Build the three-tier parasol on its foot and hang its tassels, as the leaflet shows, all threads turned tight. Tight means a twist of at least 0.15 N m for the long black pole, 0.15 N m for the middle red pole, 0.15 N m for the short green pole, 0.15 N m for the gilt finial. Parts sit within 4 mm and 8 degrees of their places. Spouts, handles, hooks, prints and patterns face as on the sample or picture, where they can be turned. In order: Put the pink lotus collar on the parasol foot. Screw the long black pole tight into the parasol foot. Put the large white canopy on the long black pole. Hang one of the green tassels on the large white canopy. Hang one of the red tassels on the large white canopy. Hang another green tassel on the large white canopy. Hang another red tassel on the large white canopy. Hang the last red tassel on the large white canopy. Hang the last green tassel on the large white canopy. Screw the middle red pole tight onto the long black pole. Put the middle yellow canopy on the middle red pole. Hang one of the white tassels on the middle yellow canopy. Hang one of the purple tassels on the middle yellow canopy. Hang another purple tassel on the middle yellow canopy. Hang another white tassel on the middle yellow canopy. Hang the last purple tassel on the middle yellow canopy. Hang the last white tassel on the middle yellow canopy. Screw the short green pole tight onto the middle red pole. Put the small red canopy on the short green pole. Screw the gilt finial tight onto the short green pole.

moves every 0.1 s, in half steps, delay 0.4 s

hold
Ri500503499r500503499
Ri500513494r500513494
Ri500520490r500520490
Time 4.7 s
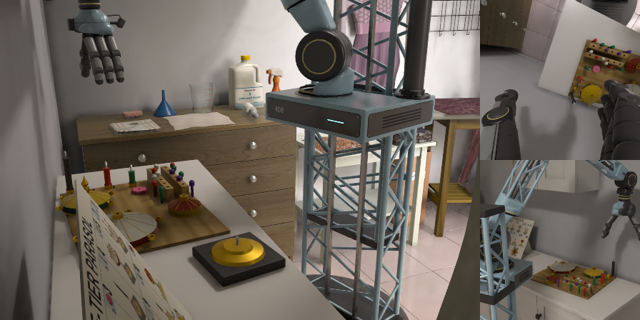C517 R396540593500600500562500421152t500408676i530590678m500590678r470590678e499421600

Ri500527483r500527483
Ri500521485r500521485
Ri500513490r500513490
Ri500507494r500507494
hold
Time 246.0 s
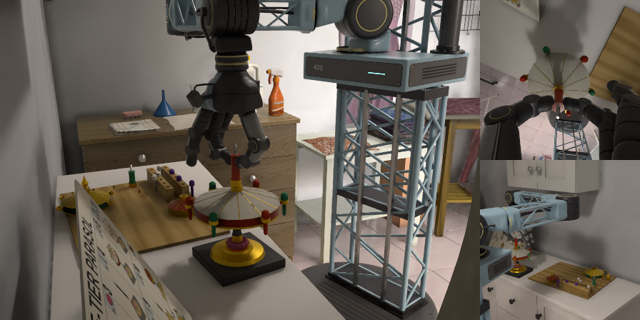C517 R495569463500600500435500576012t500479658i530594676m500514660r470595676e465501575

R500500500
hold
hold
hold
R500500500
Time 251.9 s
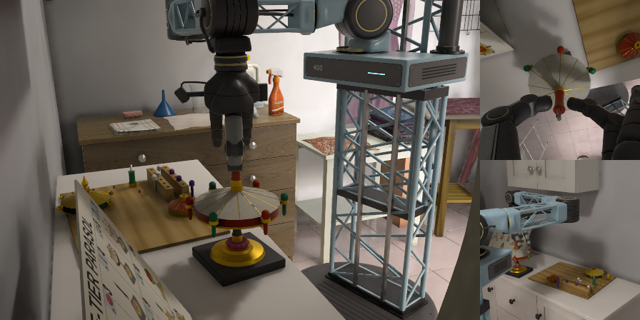C517 R495570463500600500495500600022t500476658i530624657m500521660r470625657e465504575

R500502500500504500500t500501499i500498501m500496498r500498502
R500504500500508500500t500504497i500493505m500492495r500493506
R500504500500530500500t500506496i500492506m500488493r500493506e499502502
R500504500500556500500i500492506m500489494r500492506e498502499
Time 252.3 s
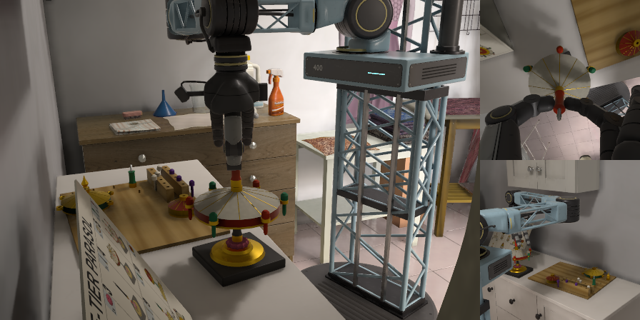C517 R495569463500600500497500600013t500480658i530624657m500516661r470625657e465504575

R503502499500574500500t500506498i500492506m500489495r500492506e501504498
R501502498500582500500i500492505r500492506e499500497
R502502496500584500500i500492505r500492505e499500497
R502502496500584500500i500492505m500488495r500492505e501502498
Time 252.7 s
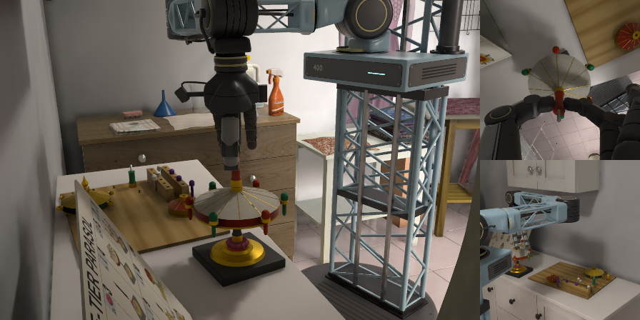C517 R494570463500600500512500599011t500480656i530617662m500515659r470619662e465504575

R502502496500584500500i500493504r500492505
R501502494500586500500i500493504r500492505e500500496
R501502494501586498500i500493504r500492504e501504494
R499504493501586498500e500506496
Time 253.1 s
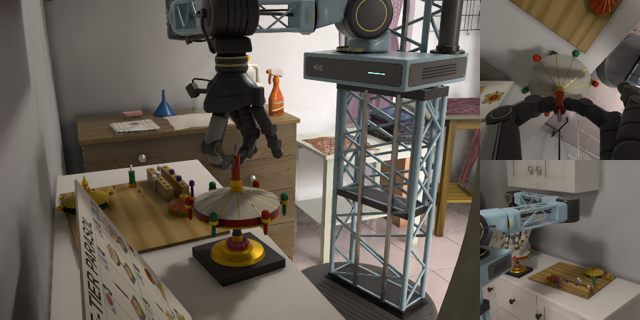C517 R495570463500600500563500578011t500481656i530608669m500515659r470609669e465504575

R499504493500584500500i500494503r500496502e500500496
R498502492500584500500r500497501e501500494
R498504492500584500500e501500494
R496504491501586498500e501500494
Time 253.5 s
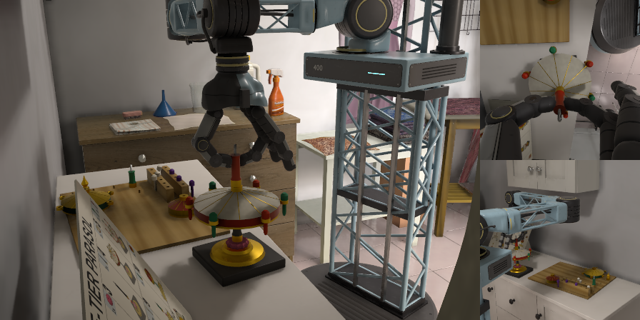C517 R495570463501600500596499529011t500481657i530599674m500515659r470599674e465504575

R495504493501586498500e501500494
R495504493501586498500e501500494
R495504493502584501500e501500494
R495504493502584501500e501500494
